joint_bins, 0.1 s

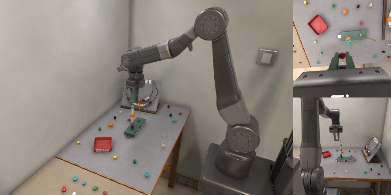R joints 1 33 79 0 67 -1, 568 -69 242, 0 0 -100, 1 -100 0, 19. Torso joints 443. Base. Camera 162 775 748, 33 -82 -47, -91 -40 5

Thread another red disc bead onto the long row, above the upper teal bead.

131 131 122 128 131 125 37 128 128 128 128
